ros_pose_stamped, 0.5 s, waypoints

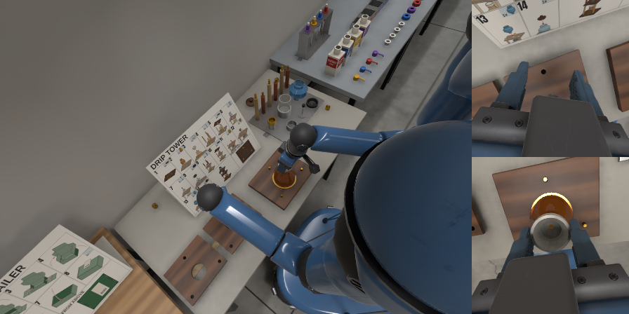R 366 -57 140, 21 0 -98, 1 -100 0, 53. L 485 202 131, 29 -17 -94, -50 -87 0, 61. Base. Camera 144 336 988, 40 -31 -86, -76 -63 -12
right_pose: {position: {x: 0.3656, y: -0.0574, z: 0.1396}, orientation: {x: -0.995, y: -0.005, z: -0.103, w: 0.001}}
right_gripper: {position: 0.0529}
left_pose: {position: {x: 0.4851, y: 0.2019, z: 0.1310}, orientation: {x: 0.952, y: -0.253, z: 0.167, w: 0.046}}
left_gripper: {position: 0.0605}
base: {forward: 0.0000, left: 0.0000, turn_left: 0.000}

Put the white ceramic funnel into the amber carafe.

right_pose: {position: {x: 0.3649, y: -0.0570, z: 0.1254}, orientation: {x: -0.994, y: -0.002, z: -0.106, w: -0.001}}
right_gripper: {position: 0.0470}
left_pose: {position: {x: 0.4852, y: 0.2019, z: 0.1310}, orientation: {x: 0.953, y: -0.248, z: 0.169, w: 0.046}}
base: {forward: 0.0001, left: -0.0001, turn_left: 0.000}
